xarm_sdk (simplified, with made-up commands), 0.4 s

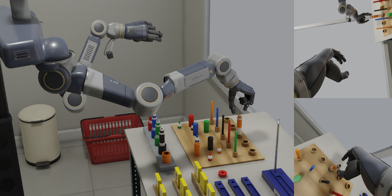R 742 -288 120, 0 0 -100, 100 3 0, 22, tips 15 21 124, 15 72 125, 6 43 74, -10 40 66, -21 39 59. L 576 90 323, 88 25 -41, -40 85 -34, 33, tips 15 -22 124, 24 -71 125, 6 -71 125, -10 -40 66, -21 -39 59. Base. Camera -236 -1629 905, 37 83 -41, 91 -42 -4
right.set_servo_cartesian([742.1, -288.4, 120.0, -179.7, -0.1, 92.0])
right.set_gripper_position(193)
right.move_thumb(15.3, 20.9, 124.5)
right.move_index(14.9, 72.1, 125.3)
right.move_middle(6.3, 43.3, 74.0)
right.move_ring(-10.0, 40.4, 66.0)
right.move_little(-21.3, 39.1, 59.2)
left.set_servo_cartesian([575.9, 89.6, 323.3, -140.8, 57.8, -120.3])
left.set_gripper_position(294)
left.move_thumb(15.0, -22.4, 124.0)
left.move_index(23.8, -70.5, 125.4)
left.move_middle(5.8, -70.8, 125.3)
left.move_ring(-9.5, -40.1, 66.4)
left.move_little(-21.2, -39.0, 59.4)
base.move(0.0, 0.0, 0.0)

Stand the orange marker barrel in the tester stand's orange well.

right.set_servo_cartesian([744.5, -290.3, 117.7, -180.0, 0.0, 91.5])
right.set_gripper_position(196)
right.move_thumb(15.4, 20.9, 124.5)
right.move_index(14.7, 71.9, 125.3)
right.move_middle(6.2, 43.7, 73.4)
right.move_ring(-9.9, 40.5, 65.9)
right.move_little(-21.0, 39.1, 59.2)
left.set_servo_cartesian([575.6, 89.2, 323.4, -140.9, 57.8, -120.4])
left.set_gripper_position(293)
left.move_thumb(15.2, -22.3, 124.0)
left.move_middle(5.8, -71.0, 125.4)
left.move_ring(-9.6, -40.2, 66.6)
left.move_little(-21.1, -39.4, 59.9)
base.move(-0.1, -0.2, 0.0)
